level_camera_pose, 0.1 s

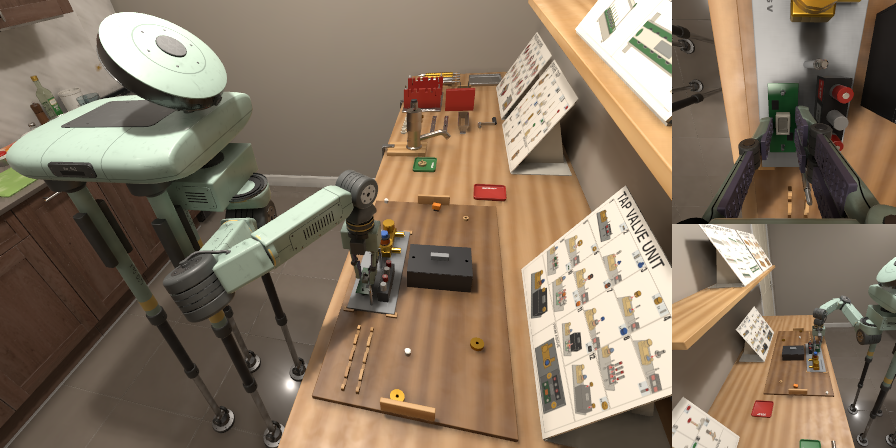R -8 664 670, 0 100 0, 96 0 -27, 24. Base. Camera 727, -7 60 80, 99 12 0
R498666418500600500596500473024 B500500500

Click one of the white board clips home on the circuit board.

R499657414500600500596500471030
